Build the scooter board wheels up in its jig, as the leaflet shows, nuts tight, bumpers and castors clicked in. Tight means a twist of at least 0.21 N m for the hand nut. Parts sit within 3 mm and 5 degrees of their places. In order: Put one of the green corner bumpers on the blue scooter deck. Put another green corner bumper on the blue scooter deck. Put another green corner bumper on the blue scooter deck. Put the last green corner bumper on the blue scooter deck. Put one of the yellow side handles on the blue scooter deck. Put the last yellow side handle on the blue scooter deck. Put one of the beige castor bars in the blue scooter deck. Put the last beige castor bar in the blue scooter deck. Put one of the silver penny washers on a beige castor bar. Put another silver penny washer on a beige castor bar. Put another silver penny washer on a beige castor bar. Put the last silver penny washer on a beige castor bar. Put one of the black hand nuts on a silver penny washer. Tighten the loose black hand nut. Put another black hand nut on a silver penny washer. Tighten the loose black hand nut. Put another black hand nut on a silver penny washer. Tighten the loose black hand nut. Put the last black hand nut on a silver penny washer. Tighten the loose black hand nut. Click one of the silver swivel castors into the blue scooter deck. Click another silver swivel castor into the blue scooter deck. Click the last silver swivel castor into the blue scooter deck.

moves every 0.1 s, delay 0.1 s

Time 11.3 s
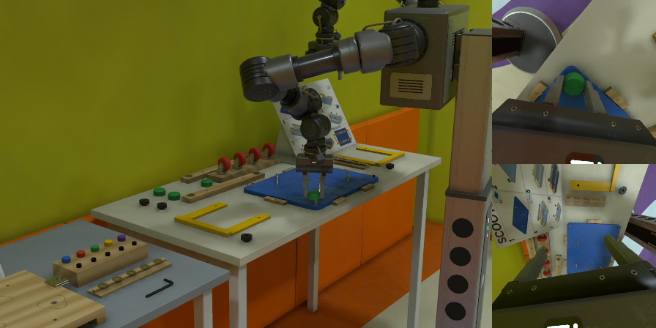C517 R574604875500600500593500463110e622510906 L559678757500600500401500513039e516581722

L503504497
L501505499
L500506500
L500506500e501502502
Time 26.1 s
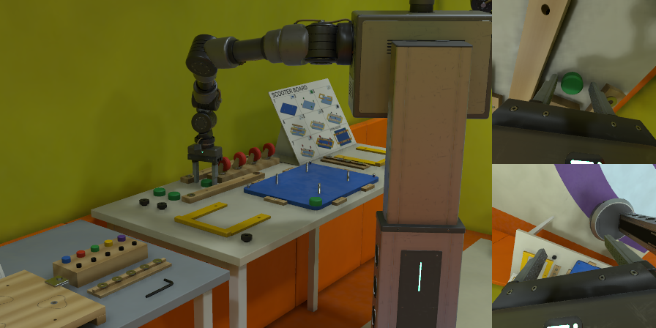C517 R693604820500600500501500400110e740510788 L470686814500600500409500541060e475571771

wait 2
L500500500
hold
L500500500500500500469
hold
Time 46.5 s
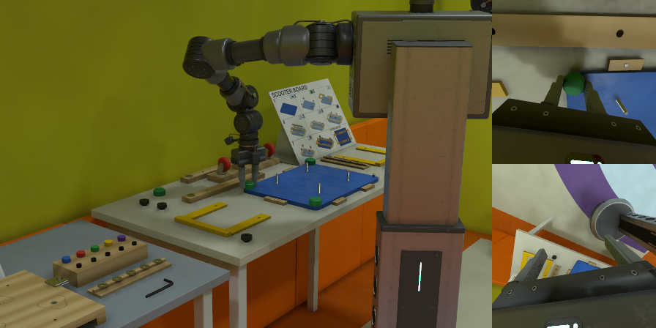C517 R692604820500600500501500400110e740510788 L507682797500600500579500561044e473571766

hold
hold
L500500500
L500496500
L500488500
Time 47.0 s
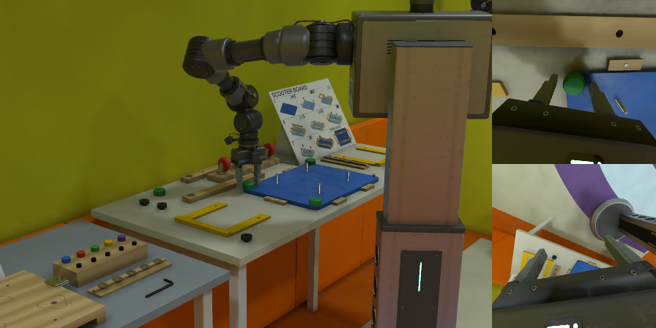C517 R692604820500600500501500400110e740511788 L507682797500600500579500561061e473571765

L494479499500498500500
L484472499500495500500
L469473497500490500500
L454478496500486499500
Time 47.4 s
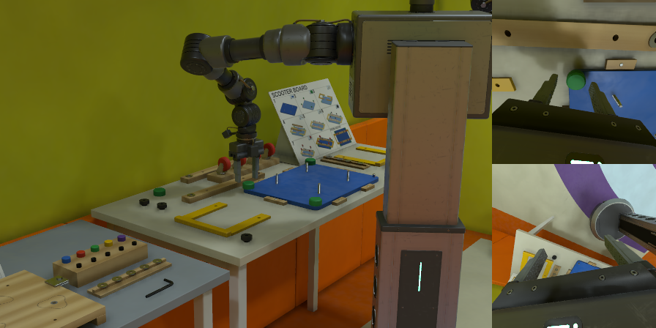C517 R693604820500600500501500400110e740511788 L503673796500600500576500565061e469566758

L444486495500482500500
L439490495500480500500
L439493495500478500500
L439495495500477500500
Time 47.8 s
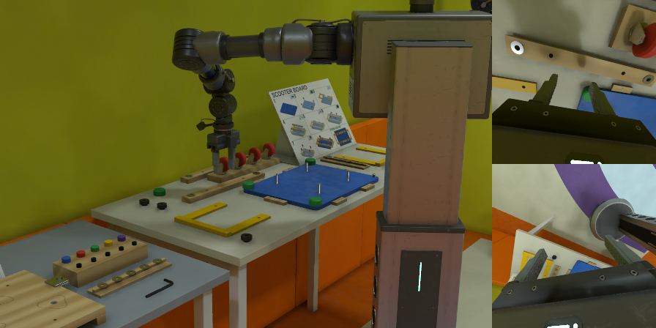C517 R692604820500600500501500400110e740511788 L481667794501600500558500582061e466563745

L439496495500477501500
L439497495500478501500
L440500494500480500500
L442503495500483500500
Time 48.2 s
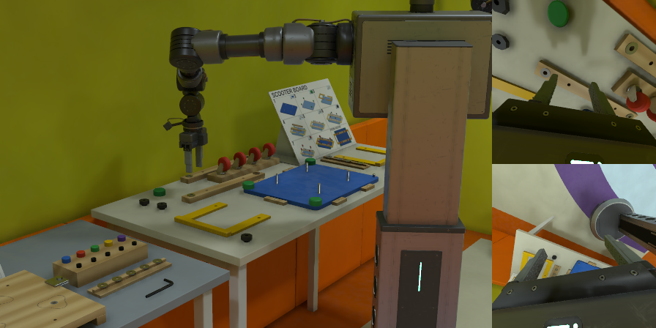C517 R693604820500600500501500400110e740511788 L457666791501600500530500595061e465562742

L448506496500488501500
L456509497500492501500
L469512498
L481514498e504507516
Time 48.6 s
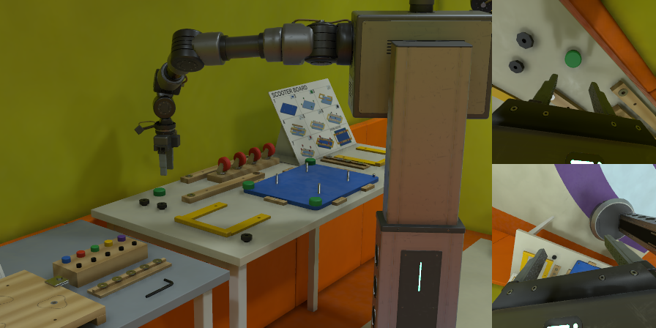C517 R692604820500600500501500400110e740511788 L439668789501600500515500599061e466564746

L491512499
L497508500500500501500
hold
hold
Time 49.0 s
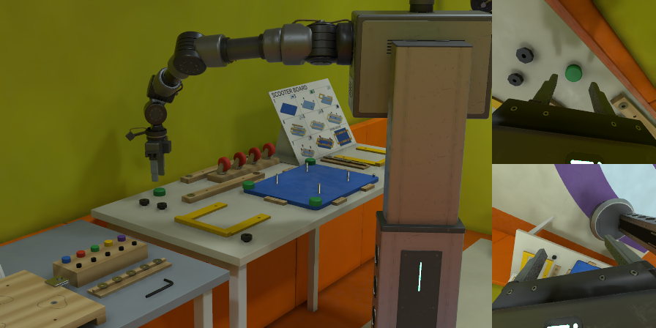C517 R692604820500600500501500400110e740510788 L433673789501600500514500599061e467567751

L500500500
hold
hold
L501512500
L501524500500501500500
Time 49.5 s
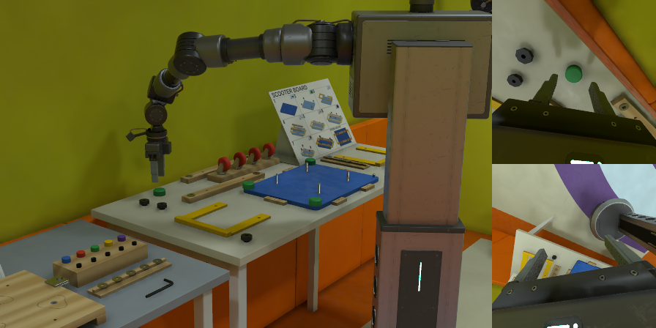C517 R693604820500600500501500400110e739510788 L433675789500600500514500599061e467567752

L501529500
L501525500
L501517499
L500510499
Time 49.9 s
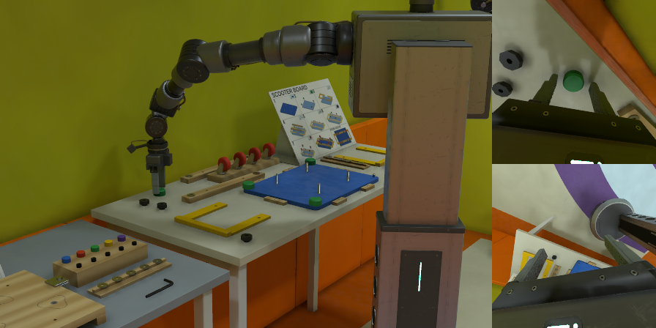C517 R692604820500600500501500400110e740510788 L434685789501600500515500599061e470574756

L500504499
hold
hold
hold
L500500500500500500469
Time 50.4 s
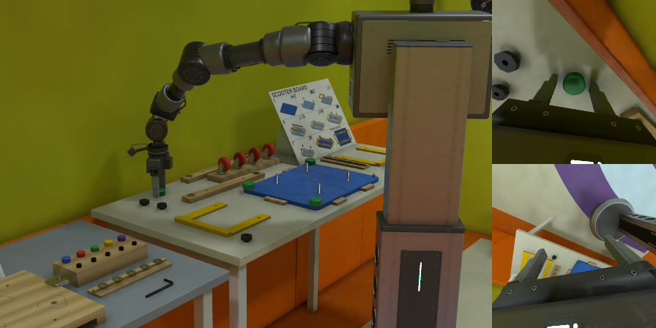C517 R692604820500600500501500400110e740510788 L434686789500600500515500599061e470574756

L500500500
hold
hold
hold
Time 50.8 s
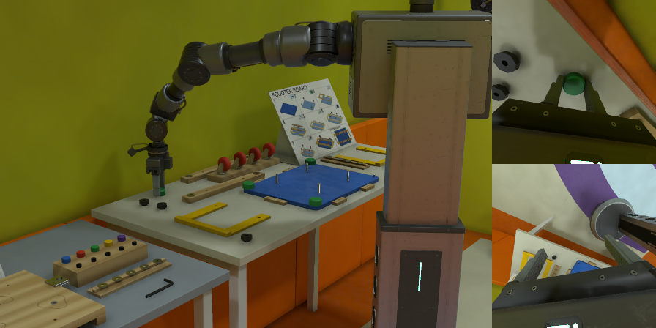C517 R693604820500600500501500400110e740510788 L434686789500600500515500599039e470575757

hold
L500498500
L501491500
L504482501500501500500
L517475503500504500500
L533473506500507500500
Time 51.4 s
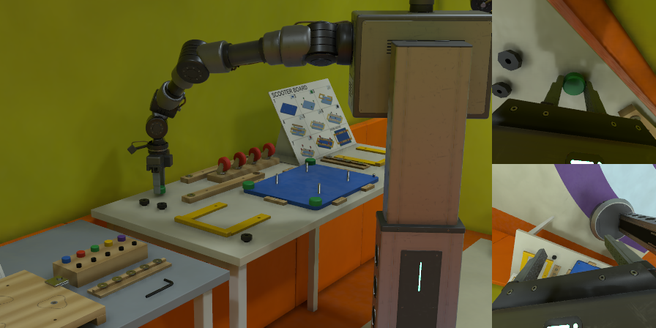C517 R692604820500600500501500400110e739510788 L435682789500600500516500599039e468570753

L550477509500511500500
L560482511500513499500
L566486512499516499500
L567489512499517499500
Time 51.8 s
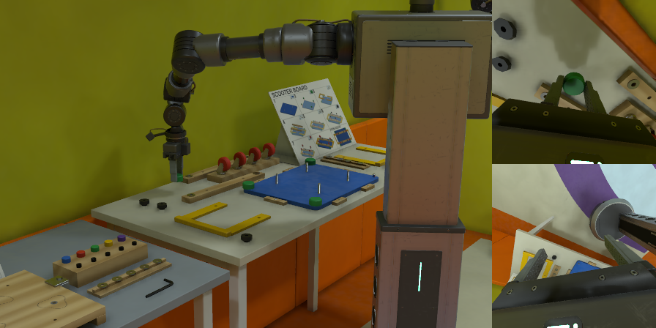C517 R693604820500600500501500400110e739510788 L455673793500600500531500595039e466564747

L568492513500518499500
L568493512500519499500e504499518
L568493512500521500500e507500525
L568494513500521500500e510502532
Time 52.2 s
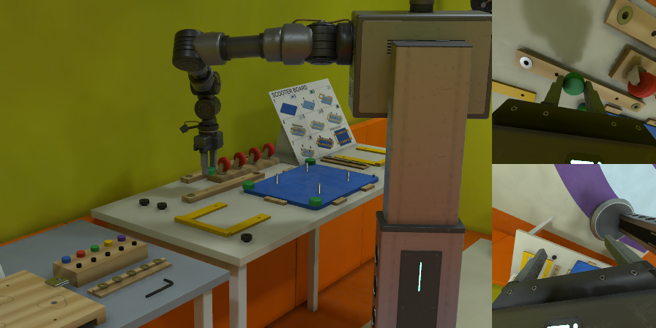C517 R692604820500600500501500400110e739510788 L481670799500600500554500584039e467564753

L568495512499522500500e513504537
L567496512500522499500e518505542
L567496512500522499500
L568497512500522499500
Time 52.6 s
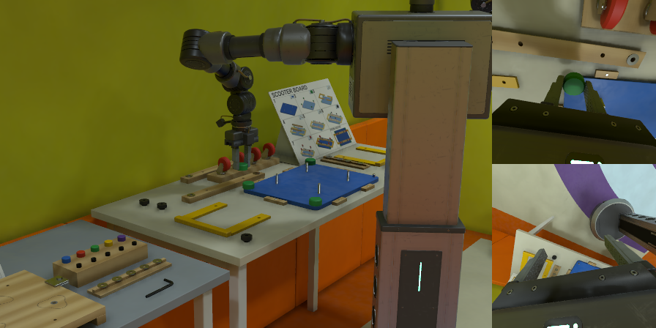C517 R693604820500600500501500400110e739510788 L508668804500600500577500564039e474566769

L568497512500522500500
L568497512500522500500
L568497512500522500500e545506553
L567497512500521500500e550502552
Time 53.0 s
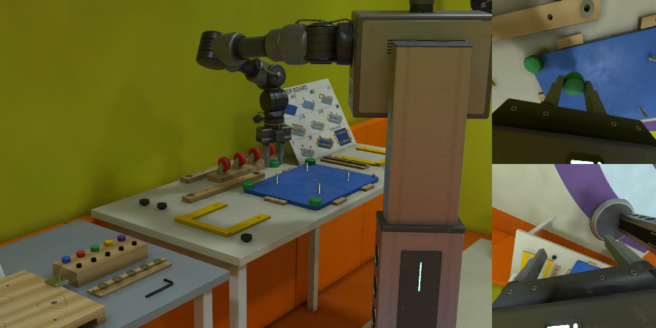C517 R692604820500600500501500400110e739510788 L534666810500600500592500538039e488569790

L568498512500521500500
L568499512500520499500
L568500513500518499500
L567500512500516500500
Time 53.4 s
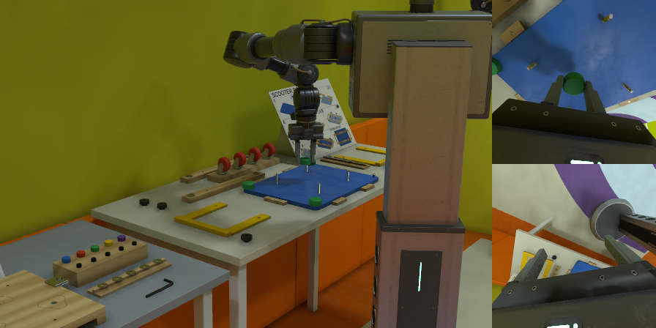C517 R693604820500600500501500400110e739510788 L561666815501600500599499511039e510571808

L567502512500515500500
L567503512500513500500e567503524
L565506511500510500500
L561508511501507500500
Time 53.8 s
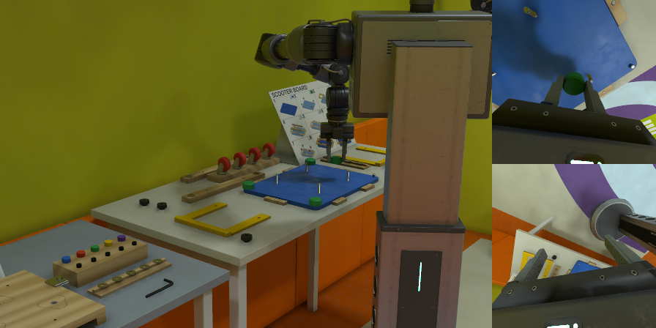C517 R693604820500600500501500400110e739510788 L588667821500600499600500491039e536573819

L552512509
L541515507
L526516505500500499500
L514515503
